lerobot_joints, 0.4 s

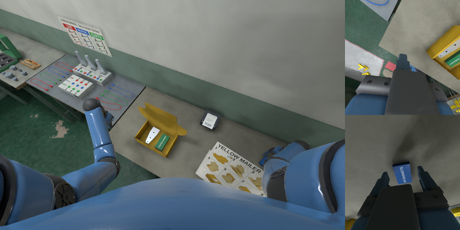R joints 65 29 42 -1 -77 -9, 282 -652 41, -5 8 -100, -82 -57 0, 80. L joints 22 14 91 0 -105 -26, 490 384 179, 0 1 -100, -7 -100 -1, 0. Torso joints 833. Base. Camera 98 -3 944, 52 -2 -86, -3 -100 0
{"right_j1.pos": 64.9, "right_j2.pos": 29.4, "right_j3.pos": 42.1, "right_j4.pos": -0.7, "right_j5.pos": -76.6, "right_j6.pos": -9.2, "right_grip.pos": 85, "left_j1.pos": 22.2, "left_j2.pos": 14.5, "left_j3.pos": 90.7, "left_j4.pos": -0.3, "left_j5.pos": -105.1, "left_j6.pos": -26.4, "left_grip.pos": 0, "t1.pos": 833.2, "forward.pos": 0.0, "left.pos": 0.0, "turn_left.pos": 0.0}

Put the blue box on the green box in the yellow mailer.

{"right_j1.pos": 65.1, "right_j2.pos": 30.1, "right_j3.pos": 35.9, "right_j4.pos": -0.7, "right_j5.pos": -71.1, "right_j6.pos": -9.4, "right_grip.pos": 48, "left_j1.pos": 22.2, "left_j2.pos": 14.5, "left_j3.pos": 90.7, "left_j4.pos": -0.3, "left_j5.pos": -105.1, "left_j6.pos": -26.4, "left_grip.pos": 0, "t1.pos": 833.2, "forward.pos": -0.1, "left.pos": -0.2, "turn_left.pos": 0.0}
